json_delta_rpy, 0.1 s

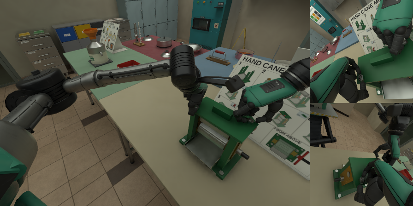R 496 -82 990, 0 0 -100, -37 93 0, 13, tips 17 27 106, 18 67 107, 6 43 73, -10 40 64, -22 40 58. L 494 76 991, 0 -1 -100, -99 12 0, 13, tips 17 -27 107, 17 -67 108, 6 -43 74, -10 -41 64, -22 -39 57. Base. Head 26 33. Camera 135 38 1307, 68 36 -64, 43 -90 -5

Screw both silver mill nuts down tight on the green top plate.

{"right": {"position": {"x": -0.3, "y": 0.4, "z": 0.3}, "rotation": {"roll": 0.2, "pitch": 0.0, "yaw": 1.1}, "grip": 0.14, "ring": {"ring_x": 0.0, "ring_y": -0.2, "ring_z": 0.9}}, "left": {"position": {"x": -0.2, "y": 0.2, "z": 0.3}, "rotation": {"roll": 0.1, "pitch": -0.1, "yaw": 1.4}, "ring": {"ring_x": 0.0, "ring_y": 0.3, "ring_z": 1.2}, "little": {"little_x": 0.2, "little_y": 0.3, "little_z": 1.1}}}
